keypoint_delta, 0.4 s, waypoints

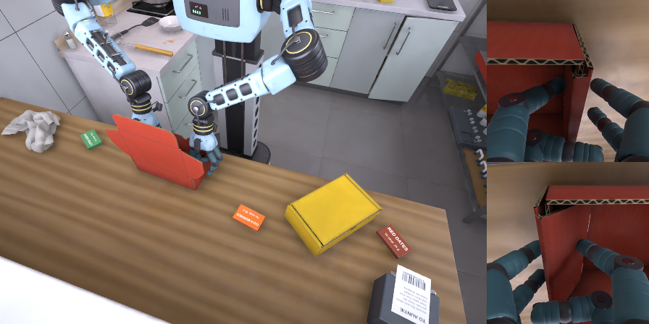R -312 674 596, 1 97 -26, 93 -10 -34, 31, tips 18 -31 131, 19 16 133, -19 -21 85, -19 -32 131. L -125 692 518, -6 95 -32, 94 -5 -34, 24, tips 18 31 131, 19 -10 131, -19 19 81, -19 31 131. Base. Camera 730, 1 79 62, 100 -1 0

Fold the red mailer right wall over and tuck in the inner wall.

R498513507476491491466501492t500500500i500496497m500500500r500500500 L502506498496501504504500501t500500500i500503499m500498509r500499500 B500500500
